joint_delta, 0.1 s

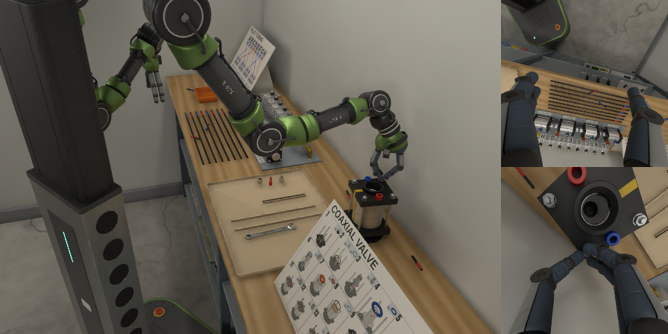R joints 29 26 74 -27 -71 -135, 576 -547 1049, -1 1 -100, -32 95 1, 0, tips 0 -9 145, 12 7 146, -12 10 147. L joints 7 -6 131 -34 -99 -135, 413 320 1136, 0 0 -100, 42 91 0, 126, tips 0 75 145, 12 -74 147, -12 -74 147. Torso joints 830. Base. Camera -518 -900 1780, 65 52 -55, 63 -78 1

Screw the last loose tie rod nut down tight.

R484569382383327846501t500500500i500501500m500495498 L498502498499499501500 B500500500
